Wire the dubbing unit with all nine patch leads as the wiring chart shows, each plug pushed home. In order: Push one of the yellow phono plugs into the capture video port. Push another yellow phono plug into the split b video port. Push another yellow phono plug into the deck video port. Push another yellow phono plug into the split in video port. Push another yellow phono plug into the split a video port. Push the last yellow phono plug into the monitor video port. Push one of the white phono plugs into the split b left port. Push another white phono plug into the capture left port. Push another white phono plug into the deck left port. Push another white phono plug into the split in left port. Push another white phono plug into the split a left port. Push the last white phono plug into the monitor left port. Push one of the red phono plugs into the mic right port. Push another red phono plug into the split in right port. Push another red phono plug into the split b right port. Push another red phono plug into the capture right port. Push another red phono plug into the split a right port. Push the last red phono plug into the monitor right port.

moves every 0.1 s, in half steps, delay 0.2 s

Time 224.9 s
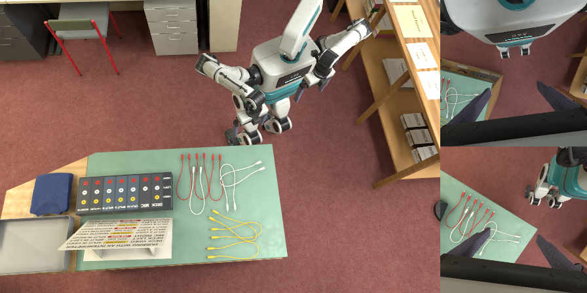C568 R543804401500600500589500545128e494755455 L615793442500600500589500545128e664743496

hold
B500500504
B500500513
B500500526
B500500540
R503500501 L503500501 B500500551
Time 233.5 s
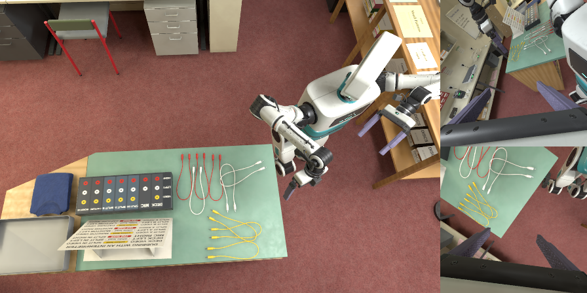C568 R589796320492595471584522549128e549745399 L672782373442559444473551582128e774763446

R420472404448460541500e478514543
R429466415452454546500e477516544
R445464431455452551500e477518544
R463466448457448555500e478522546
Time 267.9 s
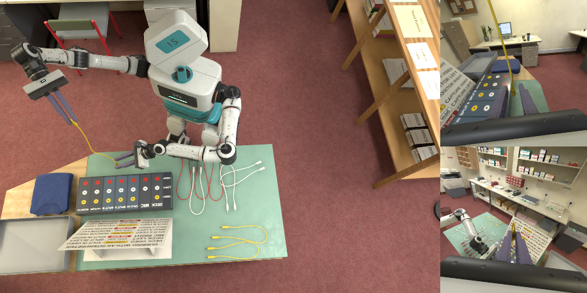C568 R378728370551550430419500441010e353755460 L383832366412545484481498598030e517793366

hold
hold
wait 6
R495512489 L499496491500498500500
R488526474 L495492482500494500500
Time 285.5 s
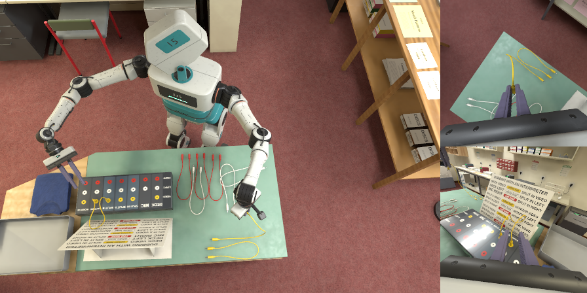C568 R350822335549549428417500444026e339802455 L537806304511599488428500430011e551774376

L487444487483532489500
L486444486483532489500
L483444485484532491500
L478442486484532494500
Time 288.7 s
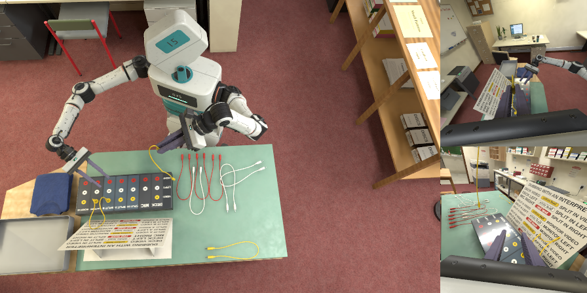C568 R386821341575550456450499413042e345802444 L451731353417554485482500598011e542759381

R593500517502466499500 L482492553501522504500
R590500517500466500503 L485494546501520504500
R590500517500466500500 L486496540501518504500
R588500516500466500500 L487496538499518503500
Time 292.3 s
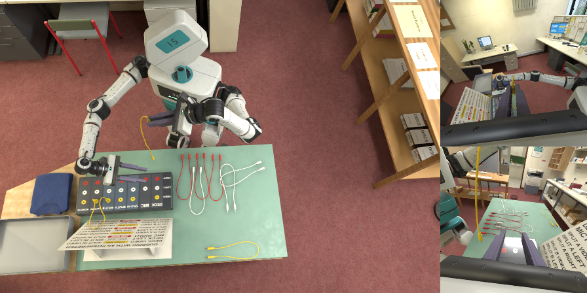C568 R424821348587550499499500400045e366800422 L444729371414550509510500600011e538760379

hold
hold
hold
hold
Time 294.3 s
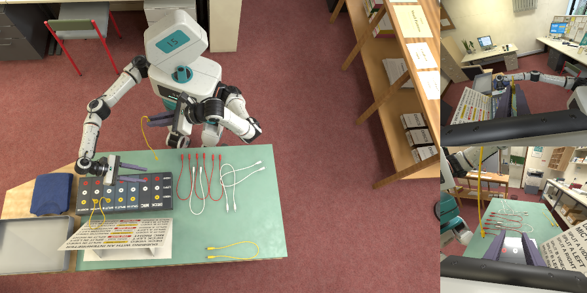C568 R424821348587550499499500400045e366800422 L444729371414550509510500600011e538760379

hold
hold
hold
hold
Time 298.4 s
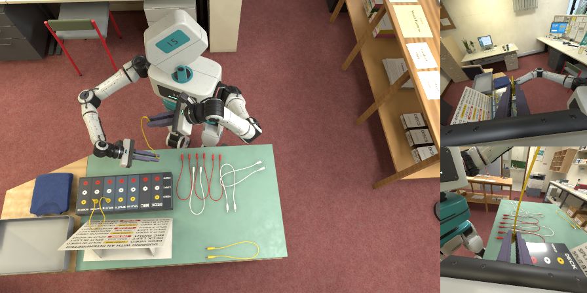C568 R434832371589546498496503400011e347811442 L444731370415552506506500600011e538760379

R466472438498518501500 L485568448501472480500
R464472435499518503500 L484572446503470479500
R464472435499520503500 L484572443504468478500
R466472434498520501500 L485572445504468478500
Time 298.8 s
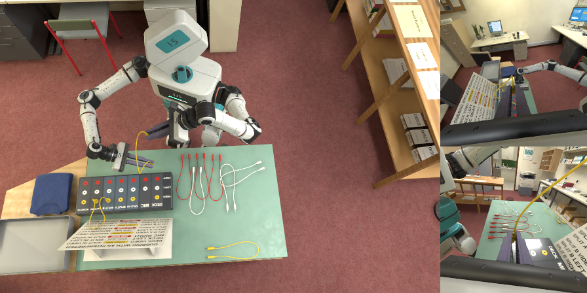C568 R427826358587547487484503401011e349808439 L440746358424564489486499599011e537761378

R464474435498520501500e512476485 L485574448502470482500
R466480438498520501500e512476485 L487578448503470486500e495506496
R470488443498520501500 L494584451503468493500
R472494447498522501500 L498590453500466500500
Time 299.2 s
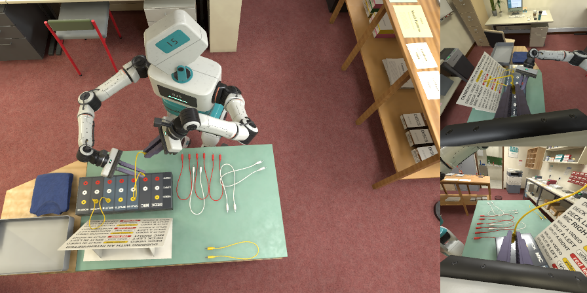C568 R419820344584548474469502405011e352803435 L437763346439575475462500593011e534761377

R472500447498522501500 L500594452498466504500
R471502449501522502500 L501596454496468505500
R471504452501522502500 L502598456496468505500
R472502451498522501500 L502598456496466505500
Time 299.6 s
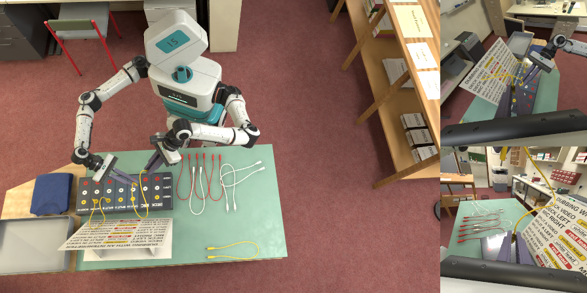C568 R413820334579548462456501410011e354801432 L436781337445574461442500582011e539769374

R471502449498520501500 L502596456496466505500
R470502451499520503500 L502596456496466505500
R474504453499522503500 L503596457495468503500
R473508460498522501500 L502596463493470504500e480526487
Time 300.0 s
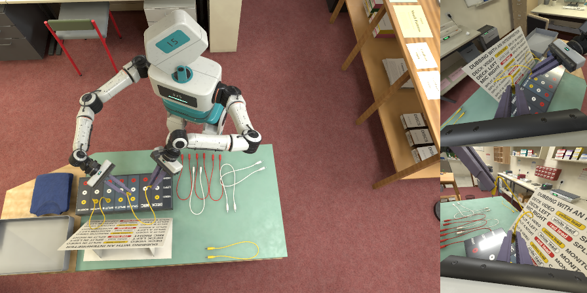C568 R406820323572549450443501418011e357800430 L437803327455571446423500564011e539776371

R481522482500516500500 L496590483488474508500
R489538509500512500500 L488582508484482508500
R500554536 L482576531479490509500
R508568552 L479572545478496510500
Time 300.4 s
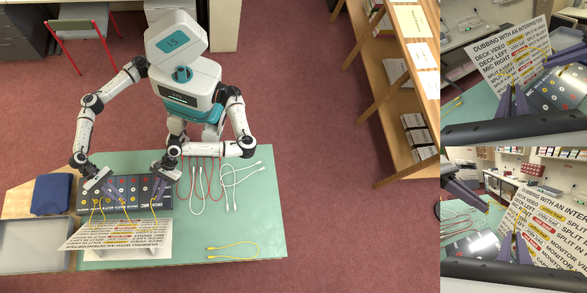C568 R402824317564549441432500427011e354802432 L436824321464564432411500546011e535783368

R510570544 L483566540482498509500
R506560527 L491558523490500507500e481536493
R503542512 L497540509
R502526503 L499524503
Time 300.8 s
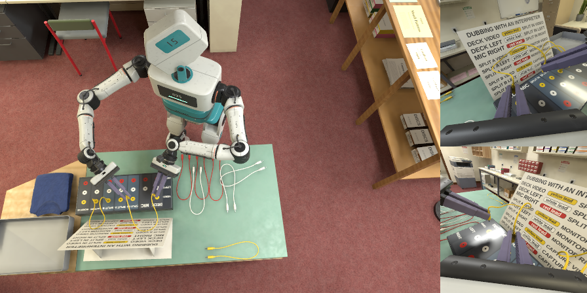C568 R403838326563549439430500428011e348809441 L433840329463551423410500543011e530793366

R500512500 L500512500
hold
hold
hold
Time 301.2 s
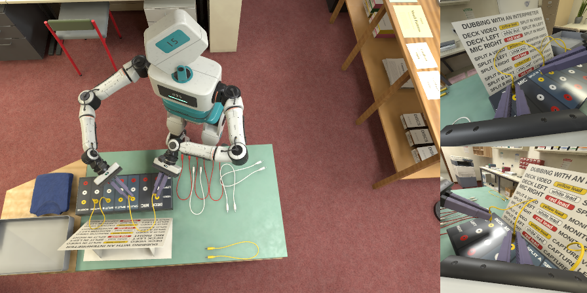C568 R403843327563549440431500428011e348811441 L432844330462551423410500544011e530794366

hold
R500504500 L500504500
R502510499 L500508500498500501500
R502514499 L500514500
R500516500 L500516500
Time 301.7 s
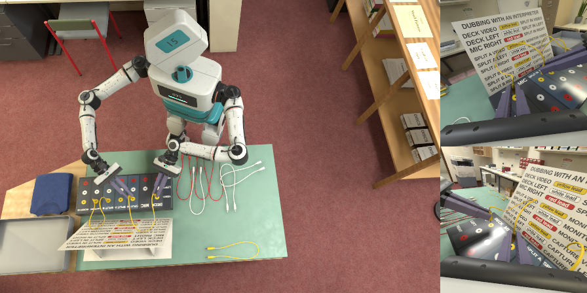C568 R403844327563549440431500428011e348812441 L432845330462551423410500544011e529795366

R500518500 L500516500
R500518500 L500518500
R500520500 L500520500
R500522500 L502524499
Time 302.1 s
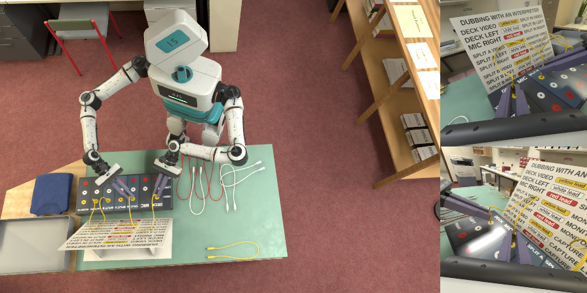C568 R403848326563549440431500428011e348814441 L432849330462550422410499544011e529798365

R500530500 L502532499
R500536500 L502534499e493512500
R502536499e502504499 L502536499e491508497
R502538499 L501534497
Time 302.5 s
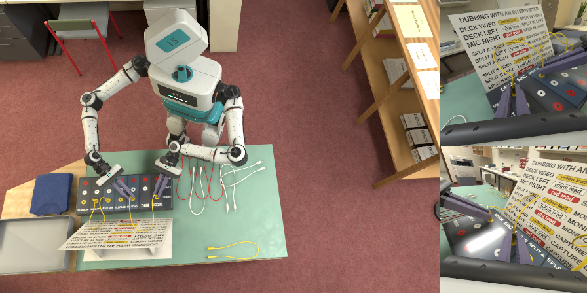C568 R403850327563548439431500428011e348816441 L432850330461548421410499544011e529800365

R502524499 L502524499507500496500
R502516499 L502516499
R500508500 L502508499
R500500500 L502500499
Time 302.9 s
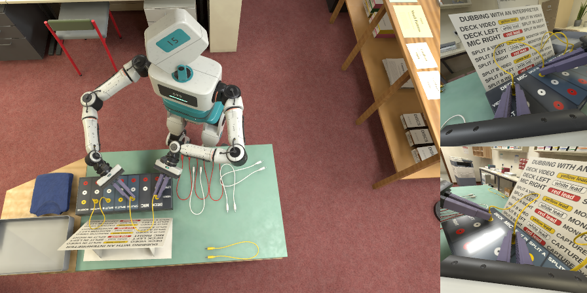C568 R403851327563548439430500428011e348815441 L432851330461547421410500544011e528800365

R500498500501500502500
L502498499
hold
hold
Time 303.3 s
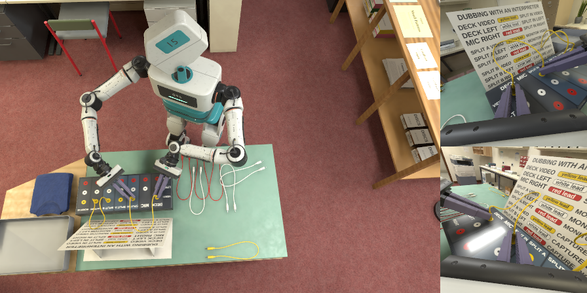C568 R403851326563549439431500428011e348814441 L432851330462550422410500544011e529799365

hold
R500498500500500500515 L501498502500500500515
hold
hold
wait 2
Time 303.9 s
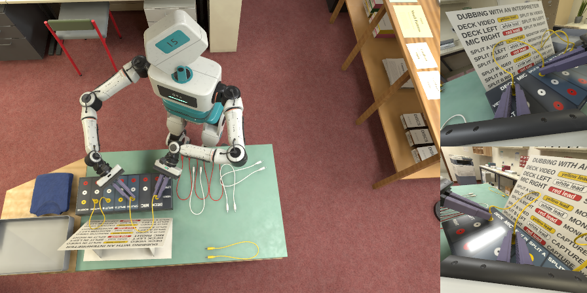C568 R403851326563549440431500428011e348814441 L432851330462550422410499544011e529799365

L500502500
R498502501 L500500500
R494496506 L503496508
R487488513 L509488518
R477472523 L514474529
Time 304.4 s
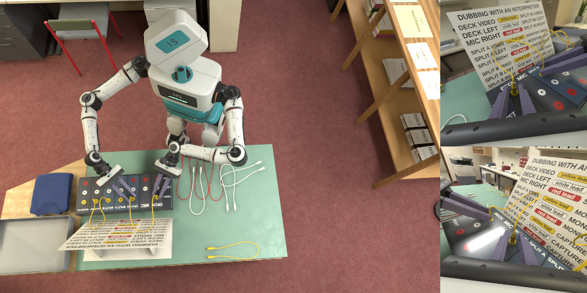C568 R403851327563549440431500428026e348814442 L432851330462550422410500544026e529799365

R471458529 L516458535e505470504
R472440526 L515440533
R477426523 L513424527
R484418515 L512418521
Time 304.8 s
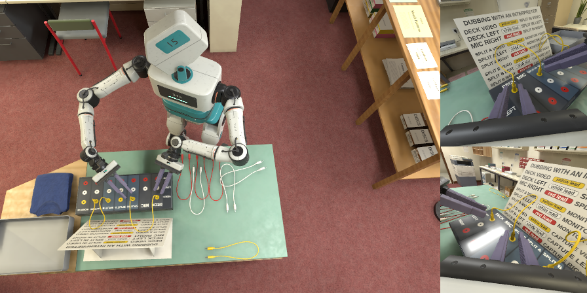C568 R398843332563549439430500428026e343810448 L435844337462550422410500544026e531793366

R489420512 L507420514
R493438507 L504440509e501462509
R495462503 L502462506
R498482501 L499482503
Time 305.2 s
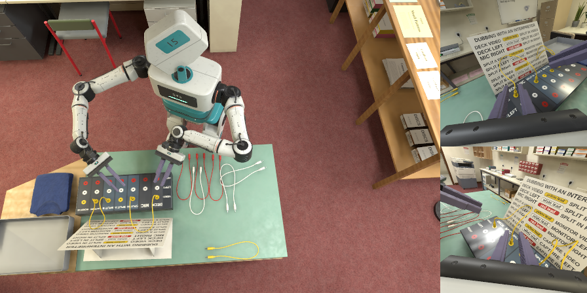C568 R394826335563549439431500428026e342802450 L438826341462550422410499544026e534784368

hold
R500500500
L500500500
hold
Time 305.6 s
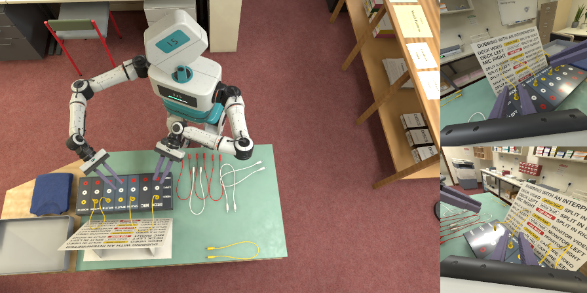C568 R394822336563549440431500428026e342801450 L438822342462550422410500544026e534782368

B499500495
B499500487
B500500478
R497500499 B501500469
R497500499 B500500461
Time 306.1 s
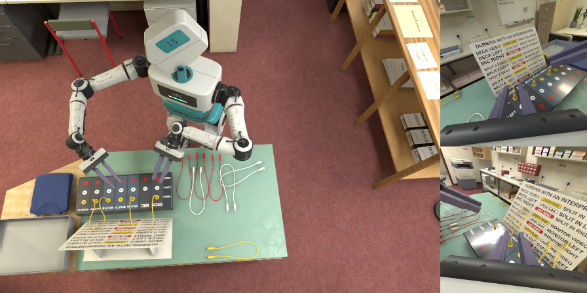C568 R389822339560549437428500431026e341801455 L433822343459550424412500547026e530783366

R498500501 L498500501 B500500453
B500500446
R498500501 L498500501 B500500440
L497500499 B500500434
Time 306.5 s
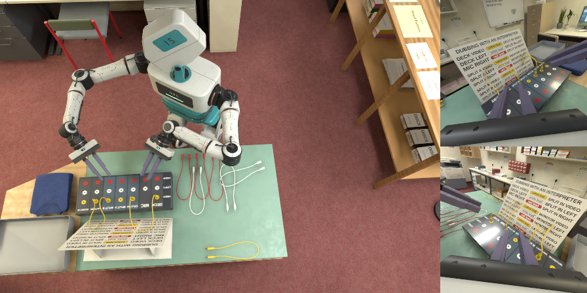C568 R373822350552549430420500440026e339801474 L417822349450550429418500557026e513782359

R499500503 B500500429
B500500426
B500500424
B500500422
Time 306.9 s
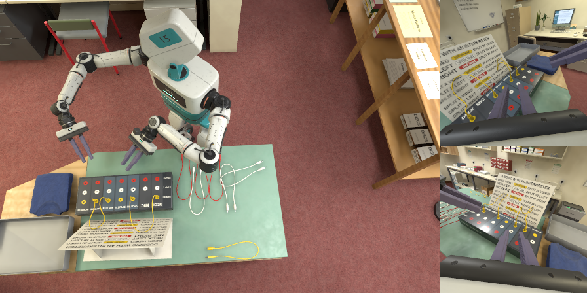C568 R345822377534549420408500461026e341801503 L388822365435550443434500575026e487782352

B500500421
B500500421
B500500423
B500500426
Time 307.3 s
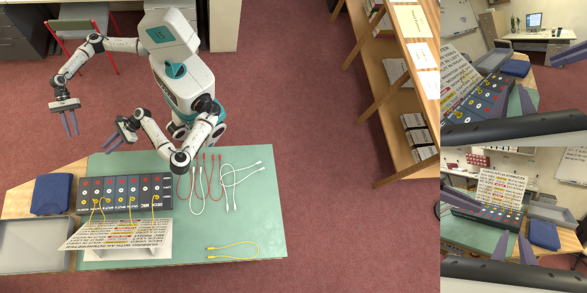C568 R325822411514549414401500484026e352801534 L363822389423550461454500589026e456782352

B500500430
B500500434
B500500439
B500500446
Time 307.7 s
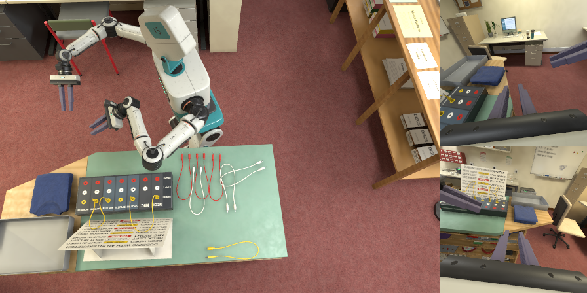C568 R315822441497549413400500504026e367801558 L348822412417550477473500596026e429782359

R501500497 B500500453
L502500499 B500500461
B500500469
L501500497 B500500478
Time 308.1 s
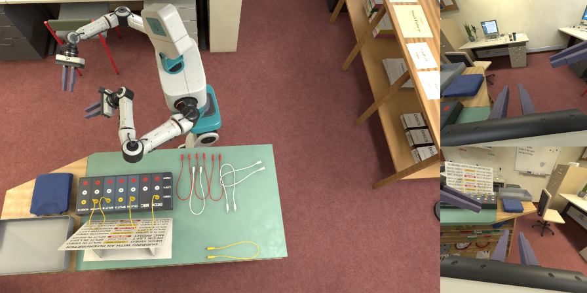C568 R311822468481549415402500521026e381801573 L339822434414550491490500600026e412782366

R499500498 B500500486
R499500496 L501500497 B499500496
B492500511
B480499529
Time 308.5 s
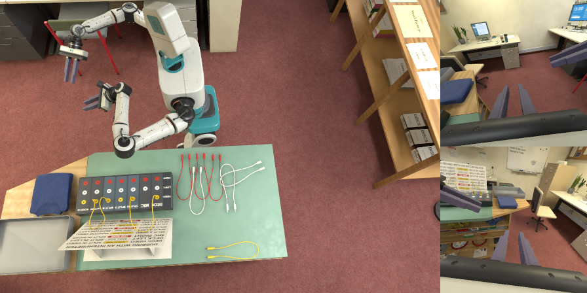C568 R311822476477549416403500526026e385801577 L337822440414550496495500600026e407783369

B468499545
R506496498 L506496498 B459498556
R503498498 B456498560
L502500499500498500500 B457498559
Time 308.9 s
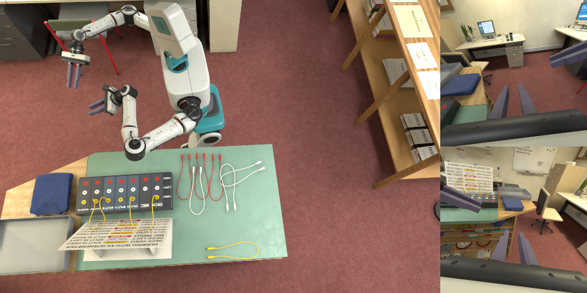C568 R322822461487549414401500515026e386801567 L352822428414550487484500599026e434783364

R498500501 B463498551
L498502501 B473498538
L497502502 B486499521
R494504502
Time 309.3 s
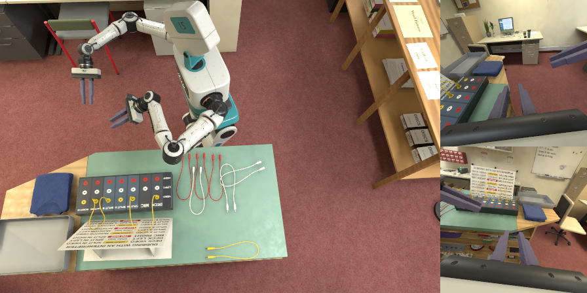C568 R345822439501549413400500499026e389801556 L380822412418550472467499594026e468783363

R495504503 L494502502
hold
hold
R502498499
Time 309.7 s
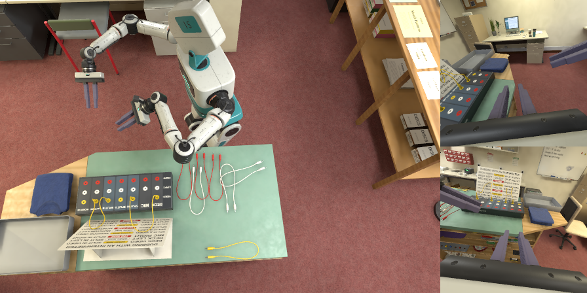C568 R347823437503549413400500497026e389801556 L382823411419550470465500594026e470783364

hold
hold
hold
L508502490502494499500
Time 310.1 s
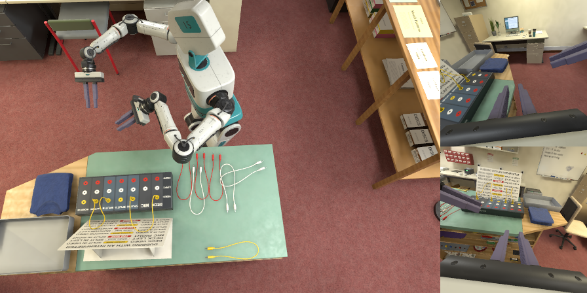C568 R347822437503549413400500496026e389801556 L383822411419550470465500594026e470782364

L519504478502488496500
L532506462503480493500
L544506447503470493500
L550508438504466492500
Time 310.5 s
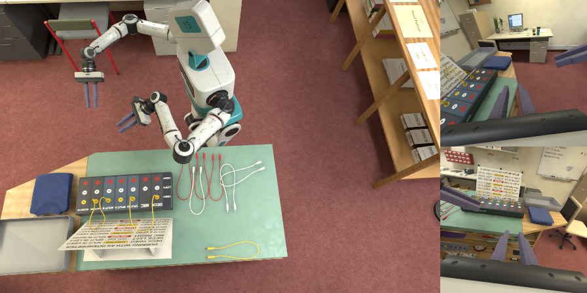C568 R347822437503549413400500496026e389801556 L387823406423553464457499590026e471782363

L553510436505464489500e514492493
L553510436505464489500e514492493
L555510437506464491500e519486492
L556510436509462492500e527470494
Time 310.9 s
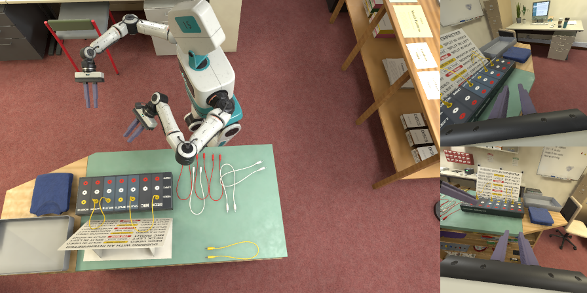C568 R347822437503549413400500496026e389801556 L398825392439559447435500576026e474782361

L557508438507462493500e531462496
L556508439507464493500e534462497
L556510439510464493500e537464497
L557510441510464493500e539466498
